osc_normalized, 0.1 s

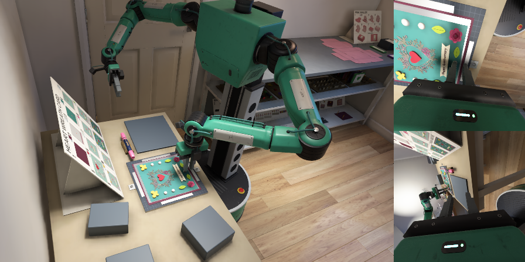R 487 -282 944, 29 85 -44, -15 -41 -90, 31. L 505 232 885, 1 -1 -100, -95 31 -1, 15. Base. Camera 1092 727 1666, -61 -50 -62, -71 69 14

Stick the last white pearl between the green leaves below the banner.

[-0.002, 0.001, 0.002, 0.000, 0.000, 0.000, 0.43, 0.000, 0.000, -0.013, 0.000, 0.007, -0.001, 0.72, 0.000, 0.000, 0.000]
